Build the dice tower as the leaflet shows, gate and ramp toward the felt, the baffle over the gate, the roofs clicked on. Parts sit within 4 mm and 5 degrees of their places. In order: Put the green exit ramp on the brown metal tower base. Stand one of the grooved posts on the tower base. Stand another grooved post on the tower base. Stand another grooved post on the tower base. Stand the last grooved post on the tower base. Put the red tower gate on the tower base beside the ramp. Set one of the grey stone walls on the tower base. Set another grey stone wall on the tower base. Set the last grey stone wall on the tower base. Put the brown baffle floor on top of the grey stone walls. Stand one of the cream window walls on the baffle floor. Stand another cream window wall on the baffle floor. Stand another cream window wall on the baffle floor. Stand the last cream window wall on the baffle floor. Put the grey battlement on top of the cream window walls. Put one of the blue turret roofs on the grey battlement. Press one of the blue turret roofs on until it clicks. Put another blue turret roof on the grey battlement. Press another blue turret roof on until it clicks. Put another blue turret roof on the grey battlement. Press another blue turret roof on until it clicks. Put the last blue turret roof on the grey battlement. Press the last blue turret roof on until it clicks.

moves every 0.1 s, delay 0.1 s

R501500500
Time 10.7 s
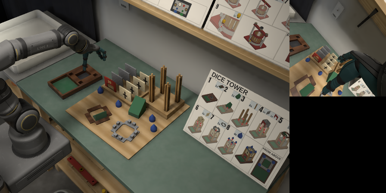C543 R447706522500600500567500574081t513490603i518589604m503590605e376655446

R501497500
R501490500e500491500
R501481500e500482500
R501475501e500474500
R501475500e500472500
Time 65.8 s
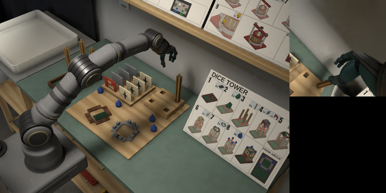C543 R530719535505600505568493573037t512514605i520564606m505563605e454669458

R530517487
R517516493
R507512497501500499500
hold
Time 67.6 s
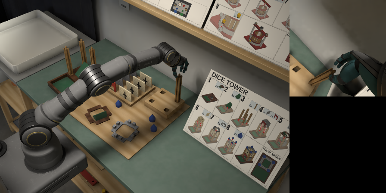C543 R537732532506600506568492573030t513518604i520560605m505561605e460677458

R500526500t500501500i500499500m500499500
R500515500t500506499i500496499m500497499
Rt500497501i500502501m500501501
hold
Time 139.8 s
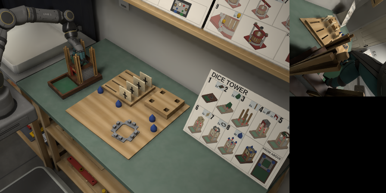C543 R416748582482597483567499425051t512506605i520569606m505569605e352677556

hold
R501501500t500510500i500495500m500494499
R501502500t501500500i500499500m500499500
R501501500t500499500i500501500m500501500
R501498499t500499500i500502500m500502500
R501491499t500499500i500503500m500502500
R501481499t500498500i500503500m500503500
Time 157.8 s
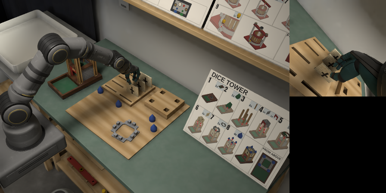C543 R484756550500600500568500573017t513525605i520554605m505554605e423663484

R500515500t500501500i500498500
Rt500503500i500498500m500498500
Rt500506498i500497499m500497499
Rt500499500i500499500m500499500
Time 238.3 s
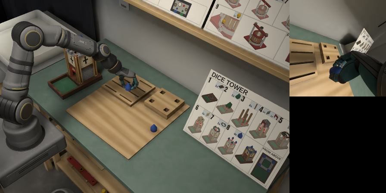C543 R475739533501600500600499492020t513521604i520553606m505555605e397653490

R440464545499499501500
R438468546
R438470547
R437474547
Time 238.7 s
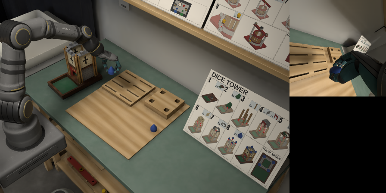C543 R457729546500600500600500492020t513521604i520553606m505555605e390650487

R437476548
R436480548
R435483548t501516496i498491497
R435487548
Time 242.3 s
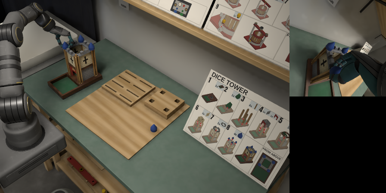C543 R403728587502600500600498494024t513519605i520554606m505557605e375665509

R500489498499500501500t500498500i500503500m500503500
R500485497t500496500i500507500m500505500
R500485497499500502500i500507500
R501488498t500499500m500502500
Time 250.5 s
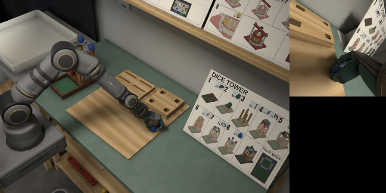C543 R509774493500600500600500504021t513521604i520554606m505556605e430670484

R500496500
R500491501
R499482505500498500500
R498472513500495500500
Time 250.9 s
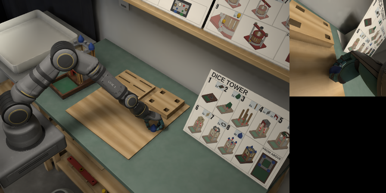C543 R509773493500600500600500504021t513521604i520554606m505556605e429669483

R494463526500490500500
R489457540500486500500
R483454551500483500500
R477454558500480500500
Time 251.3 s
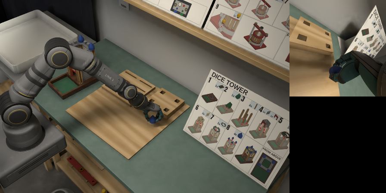C543 R506759504500600500598500517021t513521604i520554606m505556605e424662480

R472456561500477500500
R468459562500475500500
R464461561500474500500
R460463560500473500500
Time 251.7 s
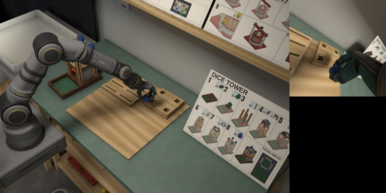C543 R497746524501600500591499542021t513521604i520554606m505556605e418656476

R455465558500472501500
R451468556500472501500
R447470554500471501500
R444472551501471500500
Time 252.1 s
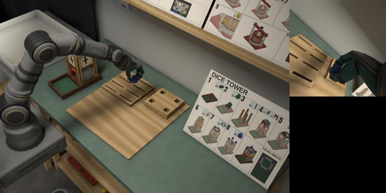C543 R484736540501600500576500565021t513521604i520554606m505556605e414653474

R440474547501472501500
R437477544501472501500t500516495e493495495
R433480540500473501500e493495496
R431482536500473501500
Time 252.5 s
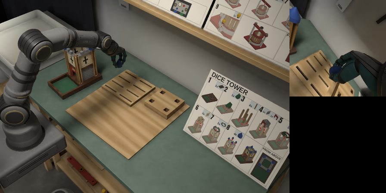C543 R465728556501600500552500585021t513521604i520554606m505556605e411651472

R428484531500475501500
R426487527500476501500
R426491521500478500500
R429494516500481500500
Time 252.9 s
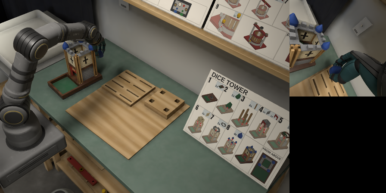C543 R439723567501600500524500597021t513521604i520554606m505556605e407649472

R437497510500484501500
R448500506500488501500
R465504503500492501500
R479507501
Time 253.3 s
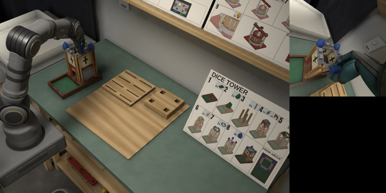C543 R420722570501600500508500600021t513521604i520554606m505556605e402648472

R490506500
R496504500500499501500
hold
hold
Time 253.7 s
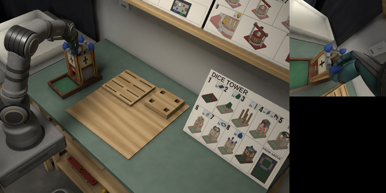C543 R417724570500600500507500600021t513521604i520554606m505556605e402648473

hold
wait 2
R502500499501500500500
R503501499502500501500
R504502499
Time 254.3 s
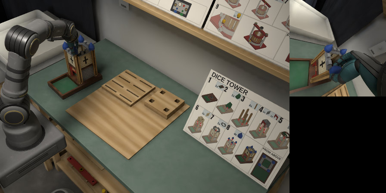C543 R417724570500600501506499600021t513521604i520554606m505556605e402648472

R503505499502500501500
R501506500
R501507500
R501507500
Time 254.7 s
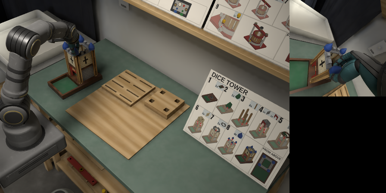C543 R418726570499600502506498600021t513521604i520554606m505556605e403648472

R501507500
R501506500
hold
hold
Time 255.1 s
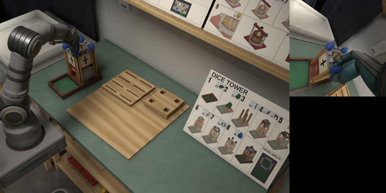C543 R418728570499600503506498600021t513521604i520554606m505556605e404649473

hold
R500501499t500512497i499494498m500494498
R500502499t500504499i500498499m500498499
R500501499t500499500i500501500m500501500
R501499500t500499500i500501500m500501500
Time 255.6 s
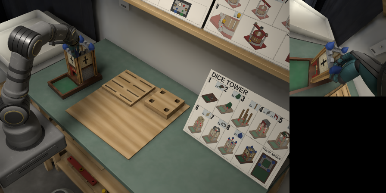C543 R418728570499600503506497600024t513519604i520555605m505557605e404649473

R501494500499500500500t500498500i500502500m500502500
R502489500t500498500i500503500m500502500
R502485499498500499500t500496500i500504500m500504500
R502484499498500499500t500497500m500503500
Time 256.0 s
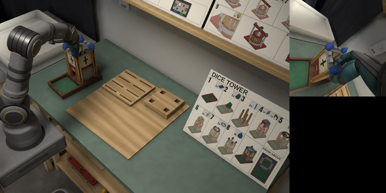C543 R418726570499600502506498600029t512517604i520558606m505559605e403648472

Rt500499500i500504500
R501493500t500501500
hold
hold
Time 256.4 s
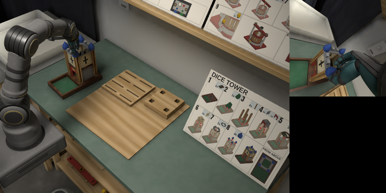C543 R418723569500600500506500600032t513517604i520562606m506561605e402648472

hold
R500499500t500503500i500496500m500497500
R501498500t500508500i500491500m500492500
R501499500t500502500i500499500m500499500
R501501500t501507499i499497499m500497499
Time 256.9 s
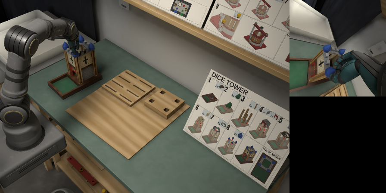C543 R418722570500600500506500600022t513522604i520556606m506556605e402648472

R501503499t500502500i500495500m500496500
R500505499t500503500i500495500
R501507499t500502501i500495500m500496501
R501508500t500503500i500498500m500497500
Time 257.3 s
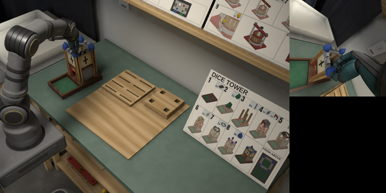C543 R418724569500600500506500600016t513524604i520552605m506553605e402648472

R501509500t499500500m500499500
R501510500t500506498i500497499m500496498
hold
R501507499t501509498m500496498
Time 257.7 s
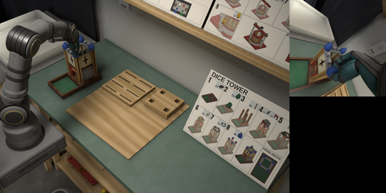C543 R418725570500600501506499600018t512522604i521552605m506553605e403648473

Ri499497499
R501506499
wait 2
R501507499
R501509499
R501510499
R501510499t503508498
R501510499t501508499i499496499
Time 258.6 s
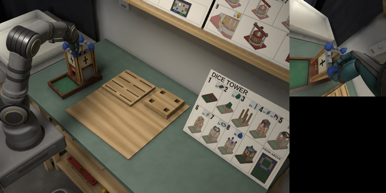C543 R418726570500600501506499600019t512522604i520553605m506554605e403648473

hold
R501510499
R501510499
hold
hold
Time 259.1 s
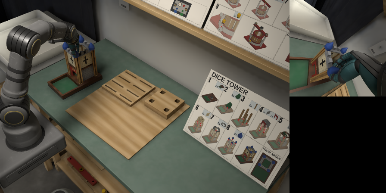C543 R418726570500600501506499600021t512520605i520553605m506553605e403648473

hold
R501505499t501505499i500498500m500498500
R501499499t500501500i500499500m500500501
R501491499t500499500i500501500m500501500
R502483499t500498500i500502500m500502500
R501474499t500498500i500503500m500503500
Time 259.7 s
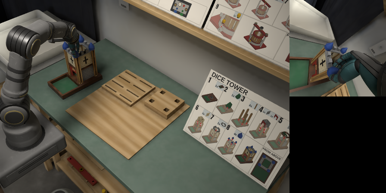C543 R418725570500600500506500600023t512519605i521554605m506555605e402648473

R502469499t500497500i500505500m500504500
R507473496t501493500i500510500m500509500
R514479492t501488500i499514500m500514500
R525483484t501485499i499517500m500517500
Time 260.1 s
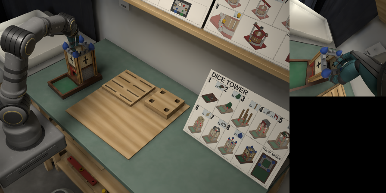C543 R420716569500600500506500600039t512512605i520564606m506564605e399647470

R535484479t500483499i500518499m500518500
R543483474t500483498i500518499m500518500
R547482471t500487499i500514499m500515500
R545483472
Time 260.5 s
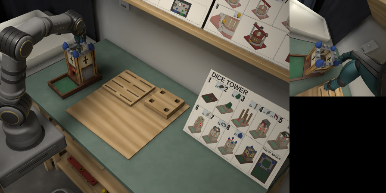C543 R434710560500600500506500600081t512491604i520588605m506588605e398646467

R540485475
R531489480
R523492485
R514495491
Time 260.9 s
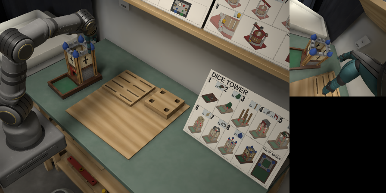C543 R444706554500600500506500600081t513490603i520589604m506590605e400646465

hold
hold
hold
hold
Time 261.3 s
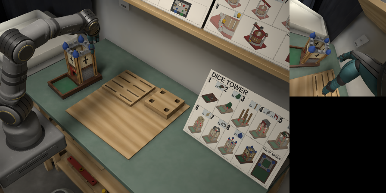C543 R445706553500600500506500600081t513490603i520589604m506590605e400646464

hold
hold
hold
hold
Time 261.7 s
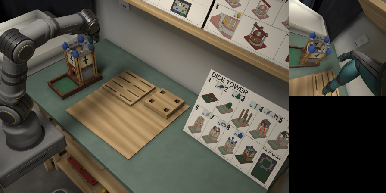C543 R445706553500600500506500600081t513490603i520589604m506590605e400646464

hold
hold
hold
hold
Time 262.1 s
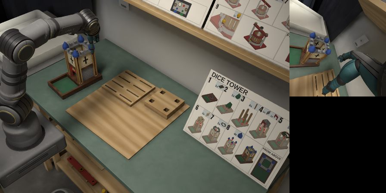C543 R444706553500600500506500600081t513490603i520589604m506590605e400646464

done
